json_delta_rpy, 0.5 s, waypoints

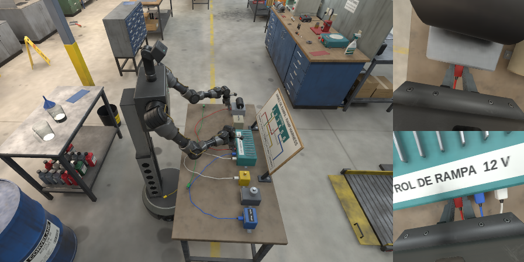R 592 -116 913, 25 -3 -97, -15 -99 0, 19. L 670 381 913, 26 -4 -96, -16 -99 0, 19. Base. Camera 216 -1118 2163, 6 70 -71, 99 -11 -2

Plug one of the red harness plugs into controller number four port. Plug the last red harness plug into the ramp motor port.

{"right": {"position": {"x": -0.8, "y": 0.2, "z": -0.2}, "grip": 0.32}, "left": {"position": {"x": -0.9, "y": -0.8, "z": -0.2}, "grip": 0.32}, "base": {"forward": 0.1, "left": 0.0, "turn_left": 0.0}}
